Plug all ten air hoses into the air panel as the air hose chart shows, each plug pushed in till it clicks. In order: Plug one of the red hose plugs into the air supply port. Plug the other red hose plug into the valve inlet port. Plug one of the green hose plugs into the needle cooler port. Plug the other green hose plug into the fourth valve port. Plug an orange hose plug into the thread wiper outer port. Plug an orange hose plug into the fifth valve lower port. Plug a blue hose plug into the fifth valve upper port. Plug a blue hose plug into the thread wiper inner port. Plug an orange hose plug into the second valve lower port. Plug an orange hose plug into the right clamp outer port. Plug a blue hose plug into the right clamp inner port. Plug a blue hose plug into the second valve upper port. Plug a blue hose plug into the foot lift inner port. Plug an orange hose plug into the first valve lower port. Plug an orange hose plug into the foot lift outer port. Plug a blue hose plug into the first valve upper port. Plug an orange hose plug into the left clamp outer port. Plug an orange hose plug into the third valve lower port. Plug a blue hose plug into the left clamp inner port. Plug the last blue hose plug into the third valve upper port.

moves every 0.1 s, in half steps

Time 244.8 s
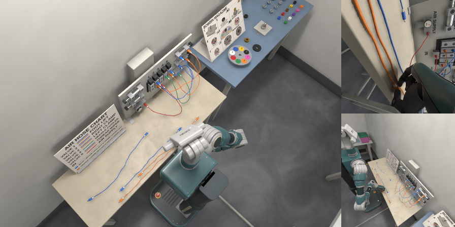C567 R535921383543577546428499569001t518536606i518558608m506545563r490542556l478542551e607856364

Rt501511494i502489494r500501500
Rt501504498i501496498
Rt500499500i500501500r500499500
Rt500498500r500499500
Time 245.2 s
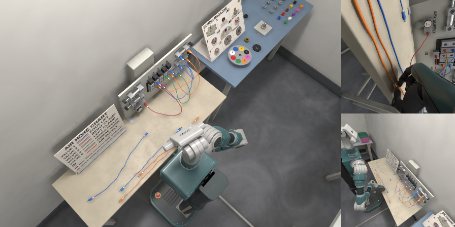C567 R535921383543577546428499569001t518536606i518558608m506545563r490542556l478542551e607856364

Rt500497500i500502500
Rt500496501i499503500
Rt500495501i499506500m500500502r500500501l500499501
Rt500497500m500499506r500499504
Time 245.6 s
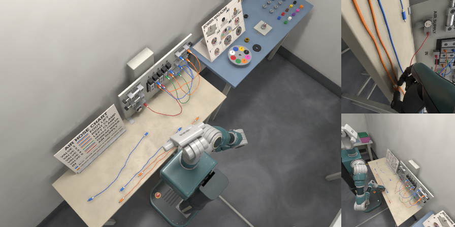C567 R535921383543577546428499569007t517532607i518562608m506545563r490542556l478542551e607856364

Rm500498507l501498505
Rt500499499m500499507r500499507l500499503
Rm500500506l501499506
hold
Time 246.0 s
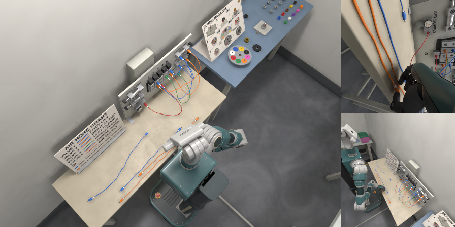C567 R535921383544577546428499569009t517530606i517565608m506543571r490540563l478540555e607856364

Rr500500502l501499504
R498492499m500500501r500500502
R498484496
R490476489e498500503
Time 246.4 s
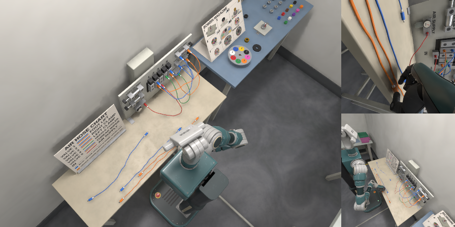C567 R535920383544577546428499569010t517529606i517565608m506543574r490540566l479539559e607855364

R481470478
R474472474
R475478472
R483488482
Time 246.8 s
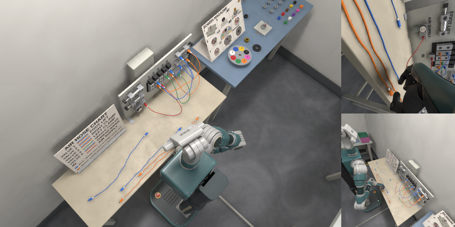C567 R530914378543577546428499569010t517529606i517565608m506543574r490540566l479539559e605858361

hold
hold
hold
hold
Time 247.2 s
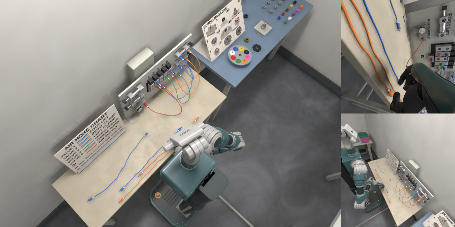C567 R530914377543577546428499569010t517529606i517565608m506543574r490540566l479539559e604858361

R496494510500498500500
R493490522499498502500
R490486546495498504500
R488488561494500506500
